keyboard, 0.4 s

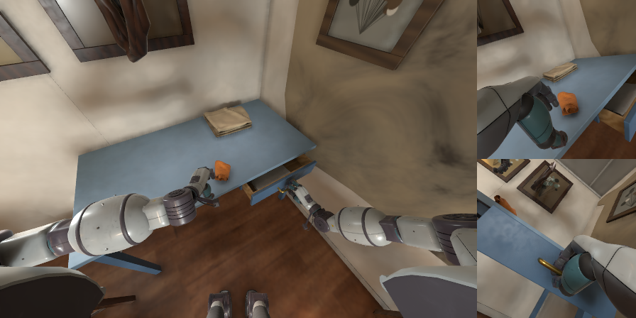R 298 843 478, -37 60 71, -28 -80 53, 0, tips 20 50 151, 31 69 154, 6 66 152. L -122 620 364, 18 95 27, 11 25 -96, 62, tips 21 -17 153, 30 -99 154, 6 -99 154. Base. Head 0 50. Camera 1545, 0 77 64, 100 0 0

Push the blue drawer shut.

R> z14 thumb 2 -7 2 index -1 5 1 middle 0 8 2
